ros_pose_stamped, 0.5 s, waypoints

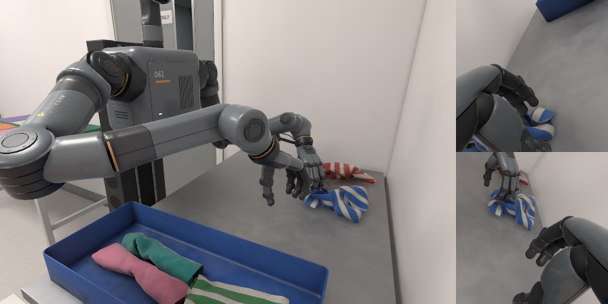R 515 -89 972, 5 7 -100, 48 87 9, 49, tips 16 14 124, 27 79 124, 6 80 125, -16 80 121. L 504 224 865, 7 -8 -99, -64 76 -11, 49, tips 17 -14 124, 27 -79 125, 6 -80 125, -16 -80 121. Base. Camera 671 -608 1260, -48 82 -32, 86 50 0
right_pose: {position: {x: 0.5150, y: -0.0894, z: 0.9724}, orientation: {x: 0.248, y: 0.968, z: 0.043, w: 0.016}}
right_gripper: {position: 0.0487}
right_thumb: {thumb_x: 0.0163, thumb_y: 0.0143, thumb_z: 0.1235}
right_index: {index_x: 0.0265, index_y: 0.0793, index_z: 0.1244}
right_middle: {middle_x: 0.0056, middle_y: 0.0797, middle_z: 0.1246}
right_ring: {ring_x: -0.0155, ring_y: 0.0798, ring_z: 0.1209}
left_pose: {position: {x: 0.5041, y: 0.2237, z: 0.8651}, orientation: {x: -0.340, y: 0.939, z: -0.050, w: 0.019}}
left_gripper: {position: 0.0486}
left_thumb: {thumb_x: 0.0165, thumb_y: -0.0144, thumb_z: 0.1237}
left_index: {index_x: 0.0265, index_y: -0.0793, index_z: 0.1245}
left_middle: {middle_x: 0.0056, middle_y: -0.0797, middle_z: 0.1248}
left_ring: {ring_x: -0.0155, ring_y: -0.0797, ring_z: 0.1209}
base: {forward: 0.0000, left: 0.0000, turn_left: 0.000}

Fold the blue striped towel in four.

right_pose: {position: {x: 0.5087, y: -0.0937, z: 0.9671}, orientation: {x: 0.240, y: 0.970, z: 0.046, w: 0.013}}
right_gripper: {position: 0.0479}
right_thumb: {thumb_x: 0.0164, thumb_y: 0.0142, thumb_z: 0.1235}
right_index: {index_x: 0.0262, index_y: 0.0786, index_z: 0.1244}
right_middle: {middle_x: 0.0056, middle_y: 0.0788, middle_z: 0.1246}
right_ring: {ring_x: -0.0155, ring_y: 0.0800, ring_z: 0.1210}
left_pose: {position: {x: 0.5107, y: 0.2199, z: 0.8413}, orientation: {x: -0.307, y: 0.950, z: -0.050, w: 0.017}}
left_gripper: {position: 0.0496}
left_thumb: {thumb_x: 0.0166, thumb_y: -0.0145, thumb_z: 0.1237}
left_index: {index_x: 0.0261, index_y: -0.0787, index_z: 0.1246}
left_middle: {middle_x: 0.0056, middle_y: -0.0789, middle_z: 0.1248}
left_ring: {ring_x: -0.0151, ring_y: -0.0790, ring_z: 0.1210}
